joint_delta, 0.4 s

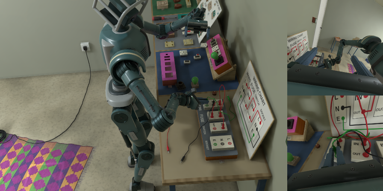R joints 49 53 -99 119 -28 -52 98, 457 -142 915, 85 29 -43, 33 -94 1, 10. L joints 42 30 -21 102 -59 75 -41, 431 59 1230, -15 -99 -7, -98 14 14, 110. Torso joints 486. Base. Camera 200 -1568 2320, -5 73 -68, 100 -2 -9

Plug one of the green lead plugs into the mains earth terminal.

R489496502481484516514490 L500499500498500500499500 B500500500
